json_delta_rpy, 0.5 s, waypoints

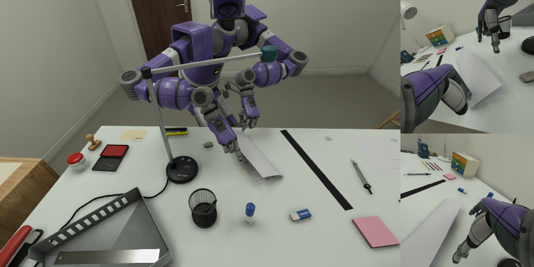R 480 -324 88, 7 23 -97, 96 -29 0, 71, tips 15 -12 123, 15 104 124, 7 43 74, -10 40 66. L 399 -166 46, -6 -20 -98, -96 29 0, 0, tips 23 -47 81, 17 -49 125, 6 -44 75, -10 -40 66. Camera 817 -687 602, -62 42 -66, 61 78 -8

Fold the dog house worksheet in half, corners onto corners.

{"right": {"position": {"x": 0.0, "y": -0.1, "z": 0.0}, "grip": 0.73, "thumb": {"thumb_x": 0.1, "thumb_y": 0.2, "thumb_z": -0.1}, "index": {"index_x": 0.0, "index_y": 1.2, "index_z": -0.2}, "middle": {"middle_x": 0.0, "middle_y": 0.3, "middle_z": -0.2}, "ring": {"ring_x": 0.0, "ring_y": 0.0, "ring_z": -0.8}}, "left": {"position": {"x": -2.9, "y": 1.7, "z": -14.4}, "rotation": {"roll": -1.8, "pitch": -6.6, "yaw": 0.1}, "thumb": {"thumb_x": -2.0, "thumb_y": 3.0, "thumb_z": -1.0}, "index": {"index_x": 0.2, "index_y": 1.9, "index_z": -0.3}, "middle": {"middle_x": 0.4, "middle_y": 0.4, "middle_z": -0.4}, "ring": {"ring_x": 0.0, "ring_y": 0.0, "ring_z": -0.3}}}
